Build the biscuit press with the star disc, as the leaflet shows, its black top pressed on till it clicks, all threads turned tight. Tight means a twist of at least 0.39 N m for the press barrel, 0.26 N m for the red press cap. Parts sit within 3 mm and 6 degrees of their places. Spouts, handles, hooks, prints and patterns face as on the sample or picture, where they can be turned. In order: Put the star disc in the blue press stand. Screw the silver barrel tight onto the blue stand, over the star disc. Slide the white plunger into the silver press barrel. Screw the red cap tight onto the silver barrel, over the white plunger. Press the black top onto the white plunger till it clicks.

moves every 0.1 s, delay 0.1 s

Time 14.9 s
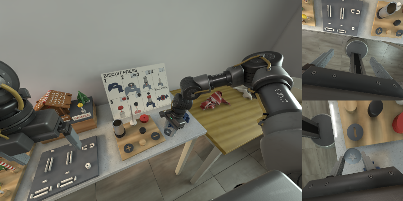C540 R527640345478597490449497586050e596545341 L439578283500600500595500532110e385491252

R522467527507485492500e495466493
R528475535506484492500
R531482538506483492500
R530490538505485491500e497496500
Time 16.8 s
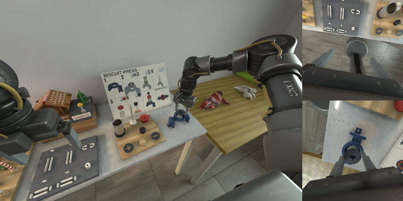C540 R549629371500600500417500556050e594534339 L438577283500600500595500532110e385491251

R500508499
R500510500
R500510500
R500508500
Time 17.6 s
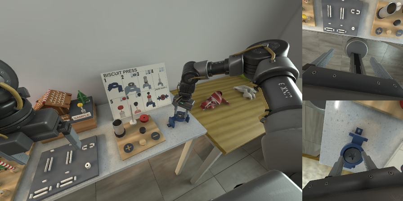C540 R548635371500600500417500556062e593537340 L438577283500600500595500532110e385491251

hold
hold
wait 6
R499496499
R496491498
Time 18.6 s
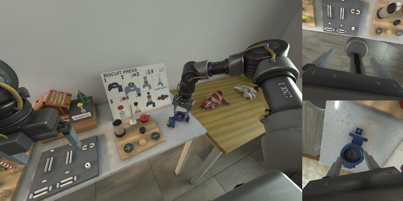C540 R548635371500600500417500556063e593537340 L438577283500600500595500532110e385491251

R486486496500499499500
R475483493500498499500
R461482490500497500500
R452484487500497500500
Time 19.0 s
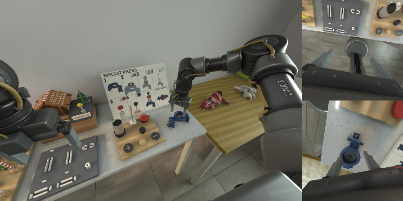C540 R541629369500600500416500555063e590534341 L438577283500600500595500532110e385491251

R447486484500497500500
R447488484500497500500e457489504
R447489484499496500500
R446489485500495500507
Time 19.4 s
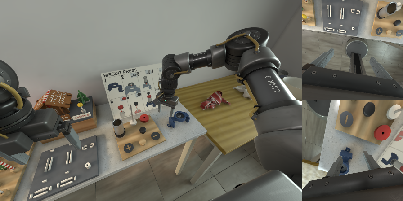C540 R521623363501600500414500551063e575530343 L438577283500600500595500532110e385491251

R445489484500494501500
R445490485500494501500
R446491485500494500500
R446491484500494500500
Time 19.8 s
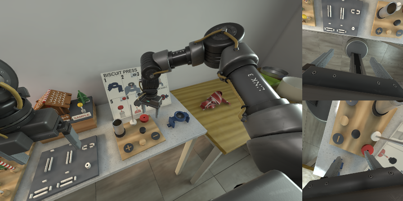C540 R499619357500600500410500544070e556527342 L438577283500600500595500532110e385491251

R446491484500495500500
R445492484500496500500
R445493484500497500500
R448495485500497501500
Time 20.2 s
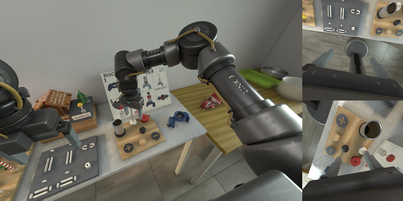C540 R477616350501600500407501538070e536526338 L438577283500600500595500532110e385491251

R454497487500497501500
R463500490
R476504494
R488506497500499500500
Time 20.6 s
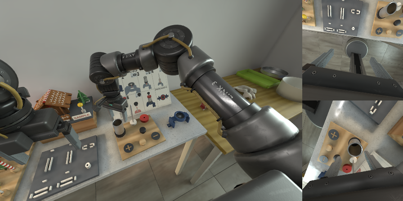C540 R459615346501600500406501535070e518527331 L439577283500600500595500532110e385491251

R496505499
hold
hold
hold
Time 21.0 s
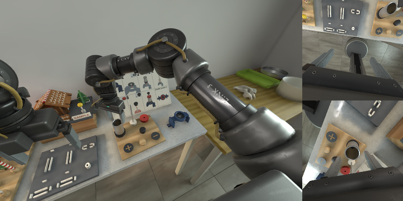C540 R457617345501600500406501534070e514529329 L438577283500600500595500532110e385491251

hold
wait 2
R501505500
R500511499501500501500
R500520499
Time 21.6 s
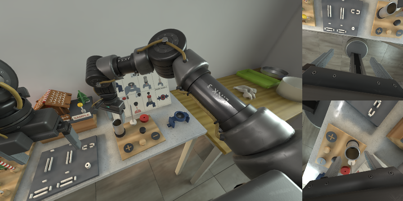C540 R457618345501600500406501534070e515529329 L438577283500600500595500532110e385491251

R500525500
R500523500
R500515500
R500507500
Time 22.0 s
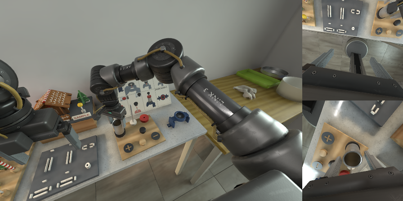C540 R457627345500600500406500534070e514535331 L438577283500600500595500532110e385491251

hold
hold
R501500500500500500477
hold
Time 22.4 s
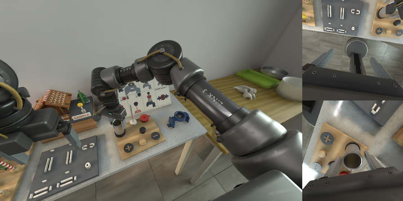C540 R457628345500600500406500534070e514536331 L438577283500600500595500532110e385491251

R500500500
hold
hold
hold
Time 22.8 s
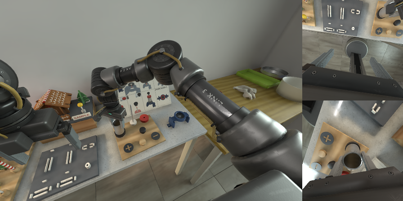C540 R457628345500600500406500534053e514536331 L438577283500600500595500532110e385491251

R500495500
R502489500500501500500
R509481503500503500500
R518477505500503500500
R533476509500504500500
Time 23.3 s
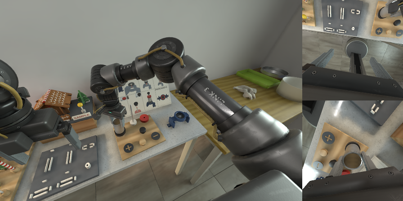C540 R459624345500600500407500536053e516534331 L439577283500600500595500532110e385491251

R545479512500505500500
R554483516499507500500
R556487516499508500500
R557490516500509500500
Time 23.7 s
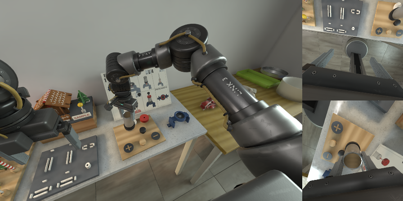C540 R477615351500600500410500544053e538526339 L438577283500600500595500532110e385491251

R556491515500510500500
R557491515500511499500
R557492516500512499500
R558494516500511500500e551494499
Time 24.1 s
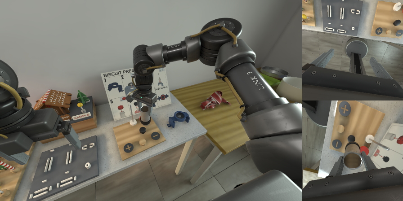C540 R497612356500600500416500554053e554524341 L438577283500600500595500532110e385491251

R558494516500511500500
R558494516500510500500
R557495516500508500500
R556496516500507500500
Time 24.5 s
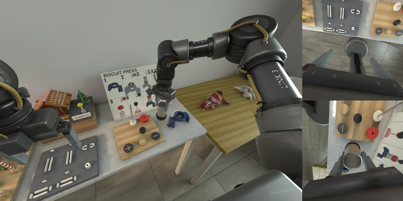C540 R520610363500600500425499566053e575522340 L438577283500600500595500532110e385491251

R554498515500506499500
R546500513500505499500
R536502511500504500500
R523505507
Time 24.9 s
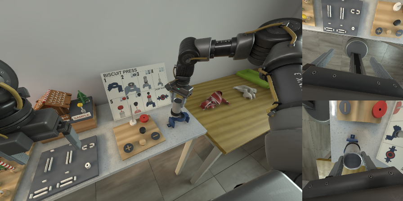C540 R542610369500600500431500573053e591524337 L438577283500600500595500532110e385491251

R511506503500501500500
R504505500500501499500
hold
hold
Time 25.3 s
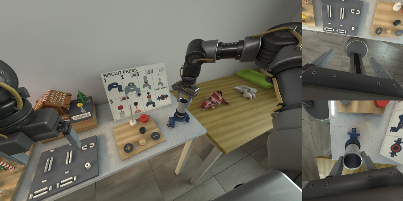C540 R548612371500600500433500574053e596526336 L438577283500600500595500532110e385491251

hold
hold
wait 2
R499500500
R499502500
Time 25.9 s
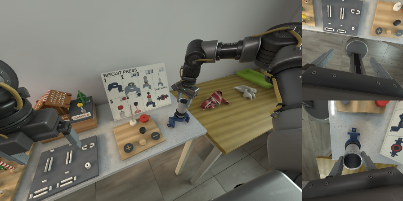C540 R548612371500600500433500575053e596526336 L438577283500600500595500532110e385491251

R499503500
R500504500
R500504500
R500504500
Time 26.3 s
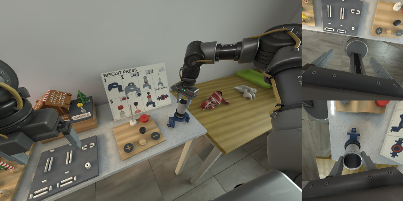C540 R548614371500600500433500575053e595526336 L438577283500600500595500532110e385491251

R500504500
R500504500
R500499500
hold
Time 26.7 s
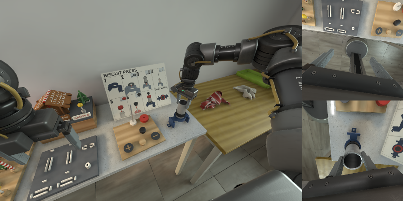C540 R548615371500600500433500575053e595527337 L438577284500600500595500532110e385491252

hold
hold
hold
hold
R499499500500515500500
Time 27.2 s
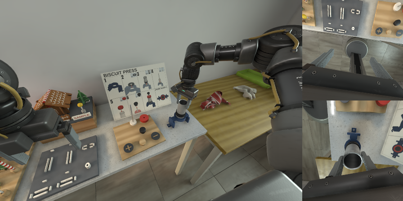C540 R548615371500600500433500575053e596527337 L438577283500600500595500532110e385491251

R499499500500532500500
R499499500500546500500e500500500
R500499500500552500500e499497499
R500499500500556500500
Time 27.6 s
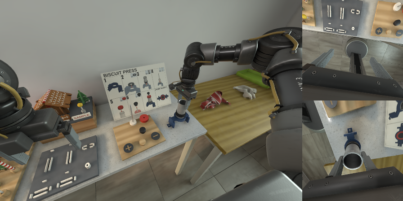C540 R548615371500600500465500594053e595528337 L438577283500600500595500532110e385491251

R500499500500557500500e502502500
R500499500500557500500e500497499
R500499500500556500500
R499499500500556500500e502502500
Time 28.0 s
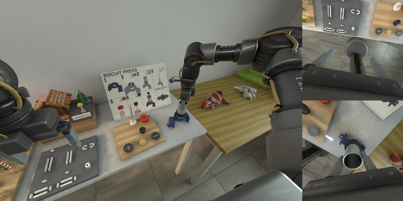C540 R548615371500600500542500591053e595528337 L438577283500600500595500532110e385491251

R499499500500557500500e500499500
R499499500501557500500e499496499
R499499500501558500500
R499499500501558500500e502502500
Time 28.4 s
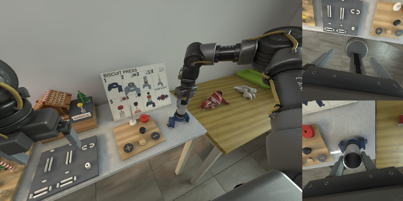C540 R548615371500600500594500535053e595528337 L438577283500600500595500532110e385491251

R499499500500556500500e500497499
R499499500500556500500
R499499500500557500500e501502500
R499499500500558500500e500499500
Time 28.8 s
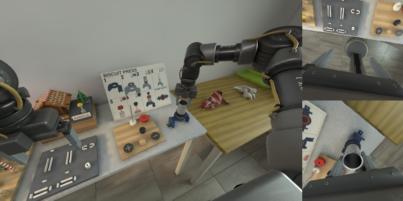C540 R548615371500600500591500458053e596528337 L438577283500600500595500532110e385491251

R499499500500557500500e499496499
R499499500500556500500
R499499500500557500500e499502501
R499499500500558500500e499498500
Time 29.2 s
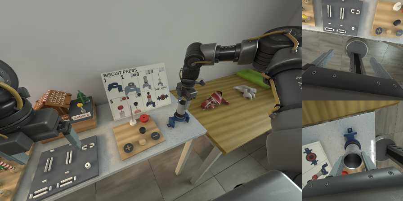C540 R548615371500600500534500406053e596528337 L438577283500600500595500532110e385491251

R499499500500557500500
R499499500500558500500e499502501
R499499500500557500500e499499500
R499499500500557500500e497497500
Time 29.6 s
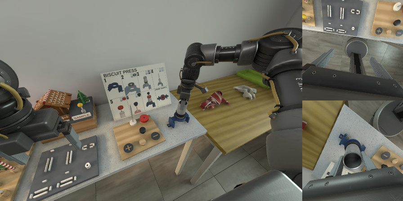C540 R548615371500600500447500415053e596528337 L438577283500600500595500532110e385491251

R499499500500556500500
R499499500500557500500e501504501
R499500500500554500511
R499500500500537500500
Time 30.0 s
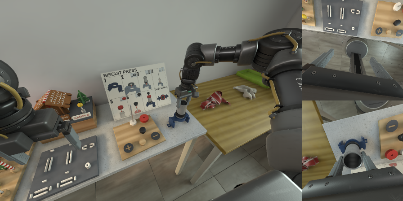C540 R548615371500600500405500468053e596529337 L438577283500600500595500532110e385491251

R499500500500515500500
R500500500500489500500
R501500500500469500500e498495499
R501500500500454500500
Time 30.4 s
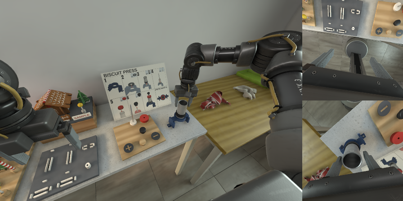C540 R548615371500600500400500493064e597530337 L439577283500600500595500532110e385491251

R501500499500445500500
R500500499500442500500e497492498
R500499500500441500500
R500499500500441499500
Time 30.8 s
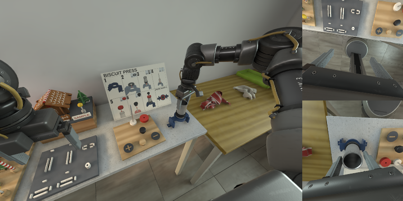C540 R548615371500600500436500423064e595526336 L438577283500600500595500532110e385491251

R500500500500441499500e496492499
R500500500500440500500
R500500500500440500500
R500500500500440500500e500500500
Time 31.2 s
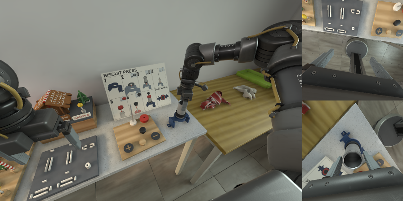C540 R548615371500600500503500400064e594524336 L438577283500600500595500532110e385491251

R500500500500441500500
R500500500500440500500
R500500500500440500500e501501500
R500499499500440500500
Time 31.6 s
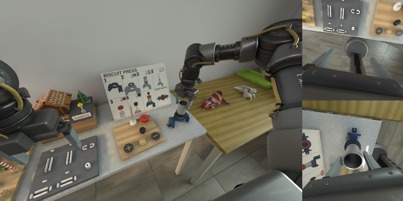C540 R548616371500600500576500435064e594524336 L438577283500600500595500532110e385491251

R500500499500441500500
R500500500500440500500e500501500
R500500500500441500500
R500500500500441500500e501502500
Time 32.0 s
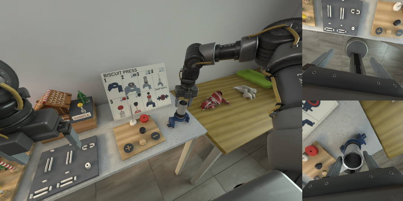C540 R548615371500600500599500512064e594524336 L438577283500600500595500532110e385491251

R500499500500441500500
R500500500500440500500
R500499500500441500500e501501500
R500500499500440500500
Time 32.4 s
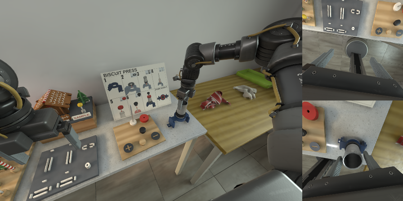C540 R548615371500600500550500587064e594523336 L438577283500600500595500532110e385491251

R500500500500440500500
R500500500500440500500e500500500
R500500500500440500500
R500500499500440500500
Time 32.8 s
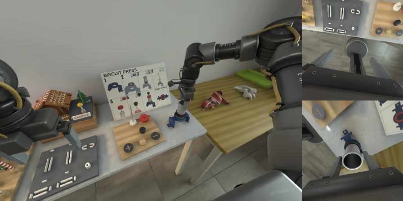C540 R548615371500600500479500598064e594523336 L438577283500600500595500532110e385491251

R500499500500444500483
R500500500500462500500
R500500500500483500500
R500500500500496500500
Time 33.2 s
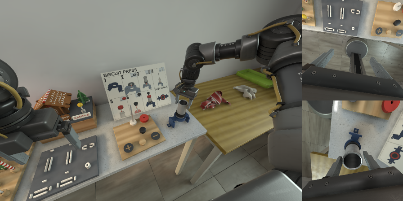C540 R548615371500600500420500559060e593522335 L438577283500600500595500532110e385491251

hold
hold
hold
hold
R500500500500516500500
